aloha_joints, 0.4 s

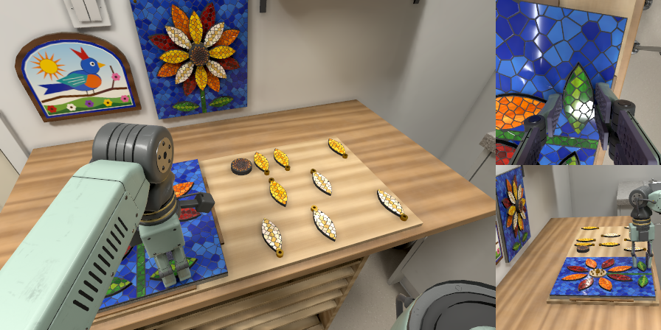R joints -103 100 74 126 72 98 57, 516 230 49, -1 0 -100, -99 -13 1, 37. Torso joints 579. Base. Camera 243 180 485, 72 -24 -65, -31 -95 1
[-1.791, 1.743, 1.284, 2.192, 1.262, 1.707, 0.991, 0.31, 0.579, 0.000, 0.000, 0.000]

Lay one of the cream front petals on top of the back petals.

[-1.751, 1.823, 1.206, 2.204, 1.148, 1.709, 0.779, 0.31, 0.579, 0.000, 0.000, 0.000]
